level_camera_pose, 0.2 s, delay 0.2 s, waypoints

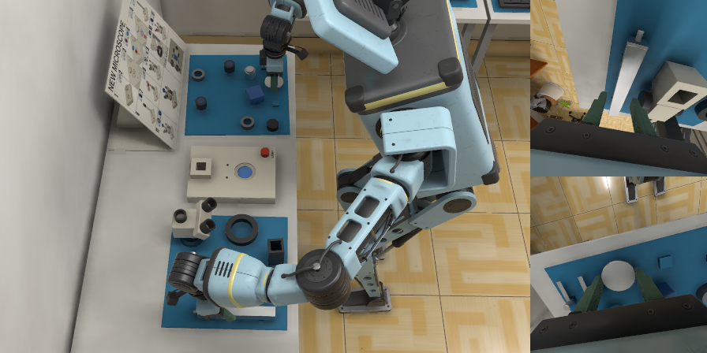R 38 1561 1379, 0 100 -1, -1 -1 -100, 56. L -73 1518 620, 42 91 -1, 2 0 100, 42. Base. Camera 1585, 1 84 55, 100 -1 0
R509890595500600499499499400056 L482880405542591499502500600042 B500500500

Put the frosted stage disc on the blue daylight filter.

R509885595500600500499500400046
